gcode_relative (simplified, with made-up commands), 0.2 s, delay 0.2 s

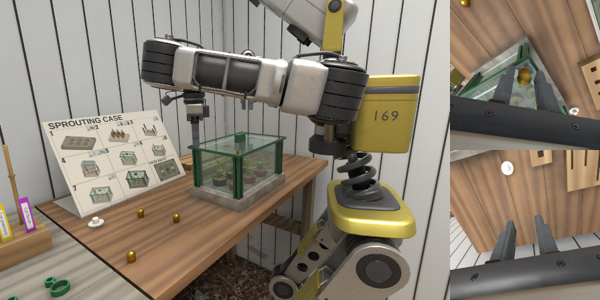R 350 -431 1061, 0 0 -100, 94 -34 0, 29. L 420 -26 986, 0 0 -100, 43 -90 0, 29. Base. Camera 86 687 1156, 31 -92 -25, -95 -31 -2

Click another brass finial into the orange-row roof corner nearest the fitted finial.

T2 G91 G1 X-0.1 Y0.1 Z4.6 A0.0 B0.0 C0.0 S31.0
